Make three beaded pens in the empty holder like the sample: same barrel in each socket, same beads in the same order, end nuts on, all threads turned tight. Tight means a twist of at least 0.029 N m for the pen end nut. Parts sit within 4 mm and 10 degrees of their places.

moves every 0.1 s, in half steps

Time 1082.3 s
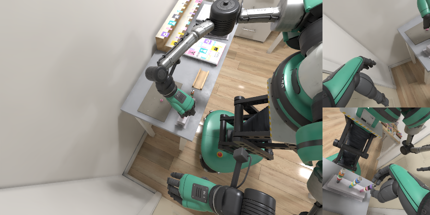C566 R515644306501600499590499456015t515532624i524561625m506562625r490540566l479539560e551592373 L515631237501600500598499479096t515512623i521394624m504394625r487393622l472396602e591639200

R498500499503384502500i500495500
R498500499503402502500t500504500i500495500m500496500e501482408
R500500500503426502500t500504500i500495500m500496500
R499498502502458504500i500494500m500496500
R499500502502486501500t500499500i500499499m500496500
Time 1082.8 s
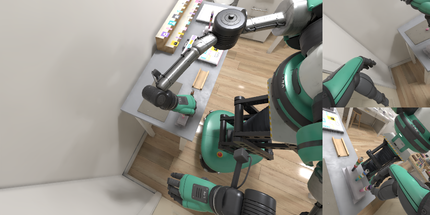C566 R515644305501600499598500519005t515535625i524555626m506556625r490540566l479539560e549589353 L516631237501600500598499479096t515512623i521394624m504394625r487393622l472396602e592639200

R499500502502522501500t500503499i499498499m500499499
R499500502502552501500t500508497i499497498m500498498r500500498l500500498
R501500503502582501500t501512496i499496498m500498498r500500497l500500497e499508572
R501500503500604500500t501510497i499496499l501500497
R501498503498616499500i499496499m500496499r500500497l501501497e513508619
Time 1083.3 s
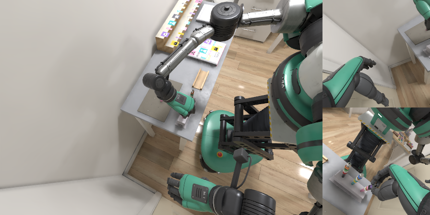C566 R514644306500600501591500459004t515537624i524555625m506557625r490540563l479539557e549591365 L515631237501600500598499479096t515512623i521394624m504394625r487393622l472396602e592639200

R501498503498618499500r500500497
R502498501498618499500i499495498m500496498l500500498
R502498501497618501500r500500497l500500498e539490614
R502498501497616501500
R504498500497612501500r500501497l500501498e541454580
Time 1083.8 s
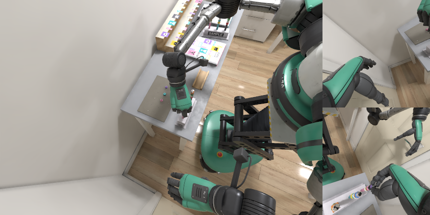C566 R515644306500600501512501401003t515537624i524554625m506557625r490540559l479540554e557590393 L516631237501600500598499479096t515512623i521394624m504394625r487393622l472396602e591639200

R504498498497602501500e533436554
R503498499499590502500
R503500499500582500500r500501498l500501498
R503498499498578499500e510424494
R503498499498574499500
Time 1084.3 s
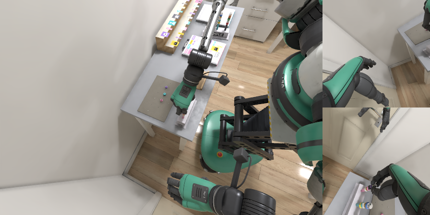C566 R515644306500600500441500420003t515537624i524554625m506557625r490541556l478541551e563573400 L515631237501600500598499479096t515512623i521394624m504394625r487393622l472396602e592639200

R503500499500574500500r500502499
R501500498500584500500e485480463
R499500497500598500500
R499498497500608500500e467494429
R499500497500614500500
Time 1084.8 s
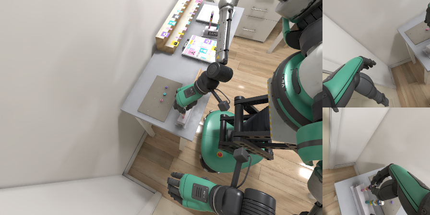C566 R515644306500600500401500487003t515537624i524554625m506557625r490543556l478541551e559567390 L516631237501600500598499479096t515512623i521394624m504394625r487393622l472396602e592639200

R498500499500618500500e465502402
R498500499500620500500
R501498498501606498500
R501500498501586498500e483520427
R501500498501556498500
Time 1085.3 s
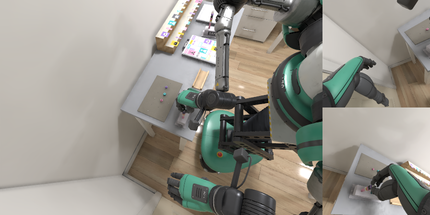C566 R515644305499600499428500569003t515537624i524554625m506557625r490543556l478541551e552570369 L516631237501600500598499479096t515512623i521394624m504394625r487393622l472396602e591639200

hold
R502498501501506498500
Rt502509497m500495498
hold
Rt502508498i499497499
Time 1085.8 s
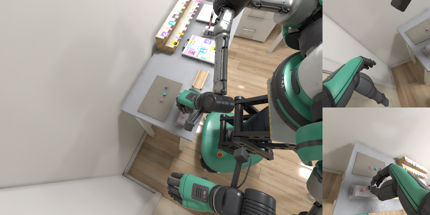C566 R515644305500600500432500573003t515537624i524554625m506557625r490543556l478541551e551571366 L516631237501600500598499479096t515512623i521394624m504394625r487393622l472396602e591639200

R501500498500502500500t501504499i499498499m500498499
R500500500500506500500t499500500i500499500m500501500e498510496
R502500501500492500500t499499500i500501500e498512511
R502500501500464500500t500498500i500502500m500502500e502506532
R501500503500430500500t500498500i500503500m500502500
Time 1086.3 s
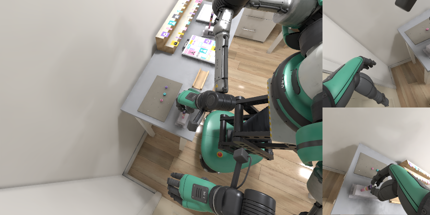C566 R515644305500600500422500562007t515535624i524556625m506559625r490543556l478541551e551572368 L515631237501600500598499479096t515512623i521394624m504394625r487393622l472396602e591639200

R501498503500404500500t500497500i500504500m500504500
R501500503499388502500t500497500
R502498501499382502500i500505500r500499502l500499501e535494602
R502498501500382500500r500498506l501498505
R502498501500384500500t500499500m500501500r500498505l500499504e538502581
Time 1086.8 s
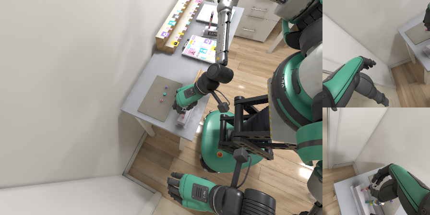C566 R515644306500600501405501470015t515532624i524562625m506562625r490541559l478540553e558571390 L516631237501600500598499479096t515512623i521394624m504394625r487393622l472396602e592639200

R501500503498394499500r500497505l500500505
R499498502497408501500i499501500r500498504l500499504e524502542
R497496501497418501500l501499504
R496496500497424501500
R496500500498426499500r500501501
